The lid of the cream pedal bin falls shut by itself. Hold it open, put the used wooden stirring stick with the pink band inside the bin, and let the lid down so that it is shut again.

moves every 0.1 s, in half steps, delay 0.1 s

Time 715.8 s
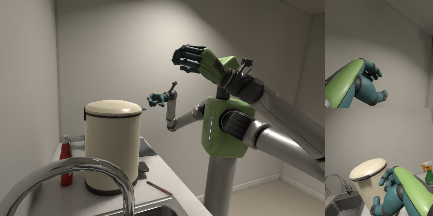C509 R492536480499550413405474486014t517525606i518563606m506543573r490540565l479539558e526588576 L510482385420505559544572553034t515478624i521429625m504428625r488428622l473426609e619548336

R507574450530482510500t500501500i499502501m500500501r500500501l500500501 L470540542469518514500
R508572446530482510500t501502501i500502501 L472540540469518514500i500498500
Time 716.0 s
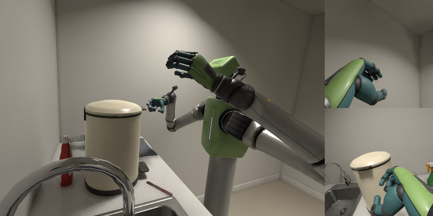C509 R493543476502557418406472479016t517524606i517567607m506543574r490540566l479539559e526588576 L508486389422507563543579544032t515477624i521430625m504429625r488428622l473426609e618548335

R509568444532484511500 L474540541470518512500i500499500
R510566441533484509500 L476540543470516512500
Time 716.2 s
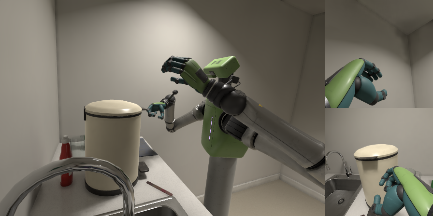C509 R494551470505566425409472469015t517526606i518566607m506543574r490540566l479539559e525589574 L505490394426511567541585532033t515478624i521429625m504429625r488428622l473426609e615549334

R511566439531482508500 L478540544471516515500
R512566435532482511500 L480540544469518514500
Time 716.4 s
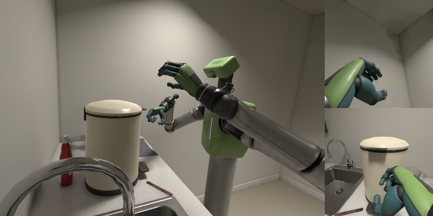C509 R495559464507575434412473460015t517526607i518567608m506543574r490540566l479539559e521588570 L502495399430515569539590519034t515478624i521429625m504429625r488428622l473426609e611549333

R514562435532484511500 L482540545469518514500
R514562433530482510500 L482542545469518514500
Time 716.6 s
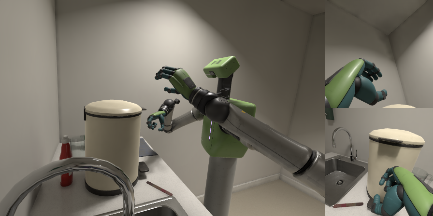C509 R496566458508583444417475451015t517526607i518568608m506543574r490540566l479539559e517588565 L500499404434520572534594506034t515478624i521429625m504429625r488428622l473426609e606549331

R513562431531482508500 L482542545470516512500
R515562430533482509500 L483542547470516512500
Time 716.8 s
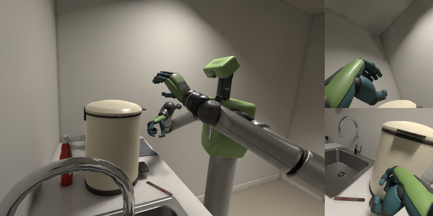C509 R498573451508589454421478443015t517526607i518568608m506543574r490540566l479539559e514587558 L498504409437525574529595493034t515478624i521429625m504429625r488428622l473426609e602548330

R516560428532484511500 L483540547469518514500
R515558430530484510500 L483540545469518514500
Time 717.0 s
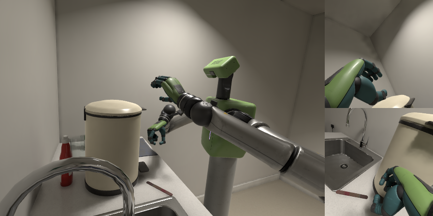C509 R499580444508594466426483435015t517526607i518568608m506543574r490540566l479539559e510586550 L497509414440530574524595480034t515478624i521429625m504429625r488428622l473426609e597545329

R515560430530482510500 L483548553476514510500
R514556435528484510500 L481554561488508505500
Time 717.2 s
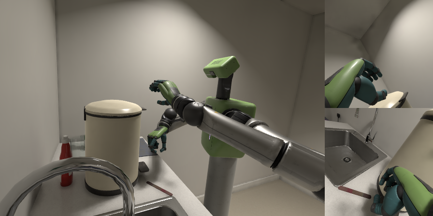C509 R501587436506597478431488429015t517526607i518568608m506543574r490540566l479539559e506584541 L495514419444536574517593468034t515478624i521429625m504429625r488428622l473426609e592542328

R514554442526486509500 L480554567493504504500
R512554449523486508500 L479552563
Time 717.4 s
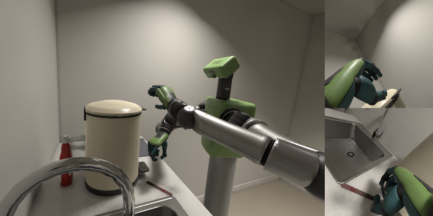C509 R502593430503599489436494424015t517526607i518568608m506543574r490540566l479539559e504583533 L493520426445537575515592465034t515478624i521429625m504429625r488428622l473426609e586539328

R508548463517490507500 L479544552
R506544477510494503500 L478534544500498500500
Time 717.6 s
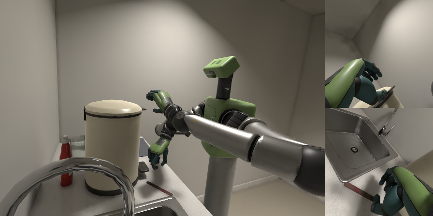C509 R503599425501600497439498420015t517526607i518568608m506543574r490540566l479539559e504582526 L491525433445538574514592463034t515478624i521429625m504429625r488428622l473426609e579535328

R502534486 L482522528
R502518494 L492510514
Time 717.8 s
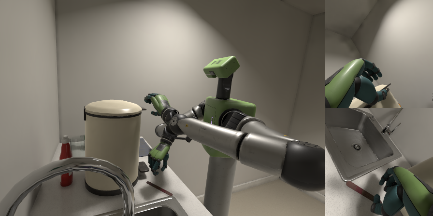C509 R504604423500600500441500419015t517526607i518568608m506543574r490540566l479539559e505583523 L488529438445538574515592464034t515478624i521429625m504429625r488428622l473426609e571533329

hold
hold
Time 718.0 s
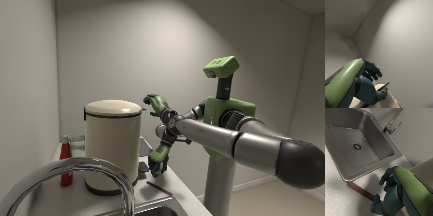C509 R504605423500600500441500419015t517526607i518568608m506543574r490540566l479539559e505583523 L488529438444538574515592464034t515478624i521429625m504429625r488428622l473426609e571533329

hold
R502516501 L488500505
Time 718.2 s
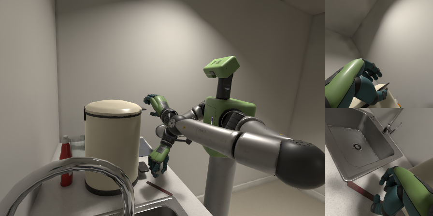C509 R504605423500600500441500419015t517526607i518568608m506543574r490540566l479539559e505583523 L488529438444538574515592464034t515478624i521429625m504429625r488428622l473426609e571533329

R504534501 L476502512e469484506
R502548501 L468504518
